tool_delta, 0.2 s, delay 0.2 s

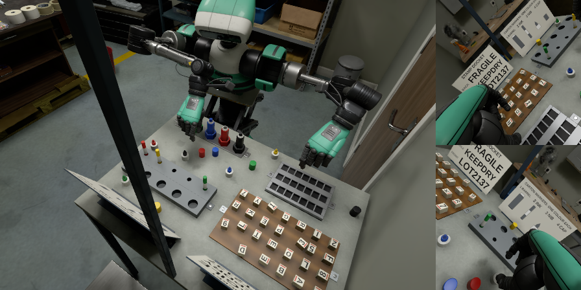R -56 638 619, 0 100 -2, -35 -2 -94, 17, tips 15 25 125, 15 69 125, 7 43 74, -10 40 65, -21 39 59. L 286 576 461, 0 100 0, 76 0 64, 26, tips 15 -18 125, 15 -76 125, 7 -43 74, -10 -40 66, -21 -40 59. Base. Camera 1639, 2 75 67, 100 -3 0

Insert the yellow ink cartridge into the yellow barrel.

R421558509501499506499t500500500i500500500m500500500r500500501l500500500 L500500500500500500499t500500500i500500500m500500500r500500500l500500500 B500500500
